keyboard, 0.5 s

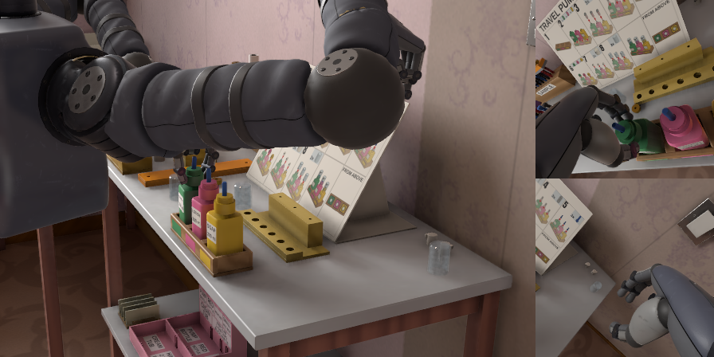R 166 269 1092, 0 100 0, 79 0 62, 38, tips 15 21 125, 24 73 125, 6 73 125, -10 40 66, -21 39 60. L -127 474 1339, 0 100 0, -73 0 -68, 31, tips 15 -23 125, 24 -69 126, 7 -69 126, -10 -40 66, -21 -39 60. Base. Camera 1413, 0 34 94, 100 -1 0

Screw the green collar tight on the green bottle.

L> d1 e11 x20 thumb 5 -36 -19 index -3 20 -7 middle -1 17 -9 ring 0 0 -4 little 1 0 -4
